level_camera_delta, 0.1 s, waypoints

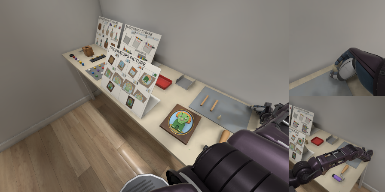R 652 527 394, -12 57 81, 99 0 14, 14, tips 13 21 105, 13 58 105, 6 37 62, -8 34 56, -18 33 50. Base. Camera 553, 0 74 68, 100 0 0

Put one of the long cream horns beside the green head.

R500500500500499500494t500506500i500495500m499500500r500500499l500500500 B500500500
